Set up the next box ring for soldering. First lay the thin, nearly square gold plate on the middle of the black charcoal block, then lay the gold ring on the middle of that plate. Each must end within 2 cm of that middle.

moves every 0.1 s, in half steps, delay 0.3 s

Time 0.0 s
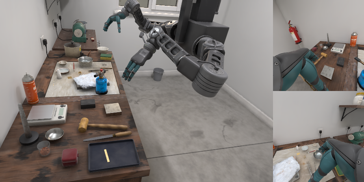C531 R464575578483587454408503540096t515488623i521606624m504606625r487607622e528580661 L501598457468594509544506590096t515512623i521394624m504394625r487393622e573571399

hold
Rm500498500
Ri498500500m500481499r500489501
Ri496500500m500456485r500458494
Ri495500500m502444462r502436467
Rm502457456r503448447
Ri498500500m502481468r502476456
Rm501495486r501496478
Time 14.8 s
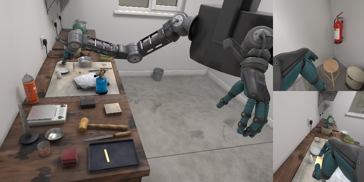C531 R398613509458591495489501599016t517524606i517567608m506544567r490541560e502594516 L571573347467594492493506600096t515512623i521394624m504394625r487393622e662546333

R529498397501522498500
R542500403501522498500
R554500410500522500500
R559500423500520500500e524510432
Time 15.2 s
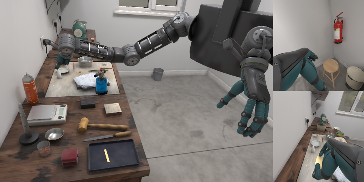C531 R401612486458591502506501600016t517524606i517567608m506544567r490541560e499590497 L571573347467594492493506600096t515512623i521394624m504394625r487393622e662546333

R558500439500518500500i501497498m500500501e545520410
R564500446500518500500e565522391
R579502446500520500500e580516385
R591504449501522498500e588510393
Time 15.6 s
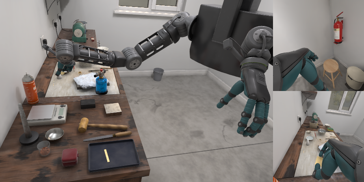C531 R412612468458590509522501598016t517524606i517567608m506544567r490541560e504592480 L571573347467594492493506600096t515512623i521394624m504394625r487393622e662546333

R594510452503522499500e587502403
R593518454503522499500e584496420
R590530455502524501500e578492434
R578546463502522501500e564496454
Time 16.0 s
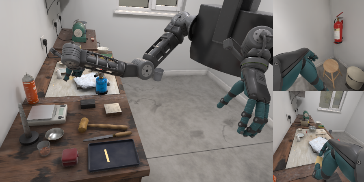C531 R430613457460591514536501593016t517524606i518567607m506544568r490541560e522595457 L571573347467594492493506600096t515512623i521394624m504394625r487393622e662546333

R554562472501518498500e539504482
R531568485501512498500e516512503
R511558494500506500500e502516514
R503538499e495514515
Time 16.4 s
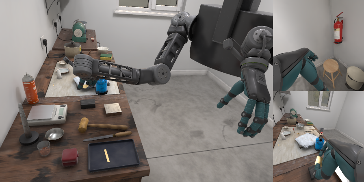C531 R448620448463590521550501586016t517524606i518567607m506544568r490541560e536594448 L571573347467594492493506600096t515512623i521394624m504394625r487393622e662546333

R500518500
hold
hold
hold
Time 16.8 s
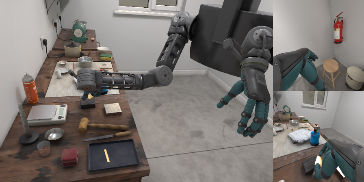C531 R450631447464590523554501584016t517524606i518567607m506544568r490541560e536597450 L571573347467594492493506600096t515512623i521394624m504394625r487393622e662546333

hold
R499498502
hold
R499500502
hold
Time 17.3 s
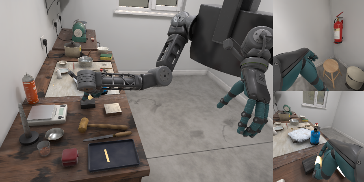C531 R450631447464591522554501584016t517524606i518567607m506544568r490541560e536597450 L571573347467594492493506600096t515512623i521394624m504394625r487393622e662546333

hold
R495510506
R489520515e487512518
R486530522501500498500e481518529
R485534524e480518530
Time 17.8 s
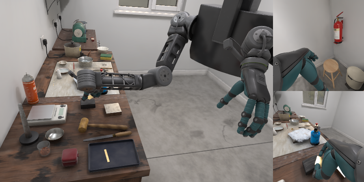C531 R449632448464591522554501584016t517524606i518567607m506544568r490541560e536597450 L571573347467594492493506600096t515512623i521394624m504394625r487393622e662546333

R488536517e482514529
R491534509e486512527
R496526505e491510520
R498518504e494508513
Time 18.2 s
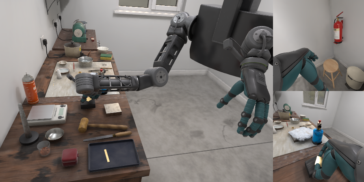C531 R447639452464591523554500584016t517524606i518567607m506544568r490541560e532601457 L571573347467594492493506600096t515512623i521394624m504394625r487393622e662546333

hold
hold
hold
hold
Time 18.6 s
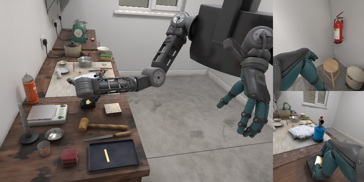C531 R446643453464591523554500584016t517524606i518567607m506544568r490541560e530602460 L571573347467594492493506600096t515512623i521394624m504394625r487393622e662546333

Ri500498499
Rt499500500i500499500
Rt500499500i500501500
Rt500496501i500503500
Rt500495501i500504500
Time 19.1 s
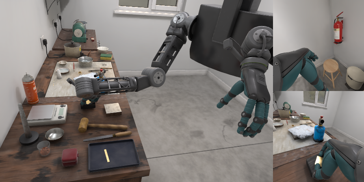C531 R446643453464591522554500584016t517524606i518567607m506544568r490541560e530602460 L571573347467594492493506600096t515512623i521394624m504394625r487393622e662546333

hold
Rt499498500
hold
hold
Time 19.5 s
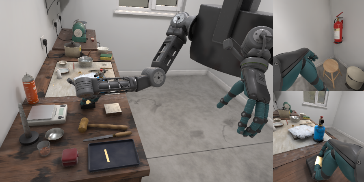C531 R446643453464591522554500584021t517521606i518571607m506544568r490541560e530602460 L571573347467594492493506600096t515512623i521394624m504394625r487393622e662546333

R500492500t499499500
R500480500e504494491
R500468500t500501500i500501500m500500502r500500502e508490482
R499456497t500501500i499502500m500500504r500499504e511486476
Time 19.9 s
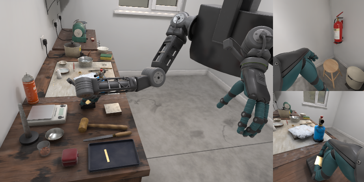C531 R446642453464591522554500584022t517520606i518571607m506544568r490541560e530602460 L571573347467594492493506600096t515512623i521394624m504394625r487393622e662546333

R498434499502496501500m500500504r500499504e515484472
R500414500502492501500i499501500m500500504r500499504e519480467
R500400500499488502500e517478466
R499394502499486502500e514476469
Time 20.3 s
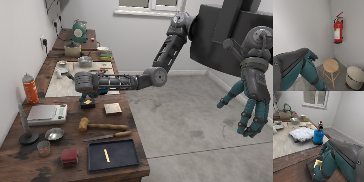C531 R446632453464591522553500585022t517521606i517573607m506544572r490540563e533599455 L571573347467594492493506600096t515512623i521394624m504394625r487393622e662546333

R497390507502486501500e505476474
R496392514502486501500e498476479
R493396525501486503500e492482490
R488400541501486503500e483486499
